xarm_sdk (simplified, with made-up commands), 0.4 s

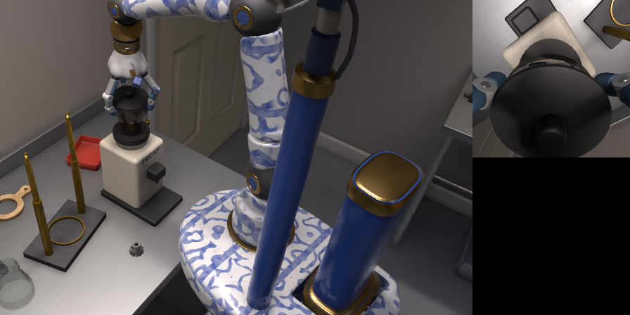R 478 43 334, 0 0 -100, 82 57 0, 85, tips 0 -52 146, 44 26 146, -43 24 146. Base. Camera -325 655 1073, 44 -60 -67, -74 -67 11
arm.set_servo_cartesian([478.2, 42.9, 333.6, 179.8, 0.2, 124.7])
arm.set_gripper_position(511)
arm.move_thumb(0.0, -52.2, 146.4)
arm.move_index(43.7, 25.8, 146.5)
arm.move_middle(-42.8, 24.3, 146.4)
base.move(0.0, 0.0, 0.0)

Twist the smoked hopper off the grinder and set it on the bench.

arm.set_servo_cartesian([477.0, 44.1, 334.5, 180.0, 0.3, 176.7])
arm.set_gripper_position(424)
arm.move_thumb(0.0, -38.5, 144.6)
arm.move_index(24.5, 14.1, 142.9)
arm.move_middle(-21.7, 14.4, 142.4)
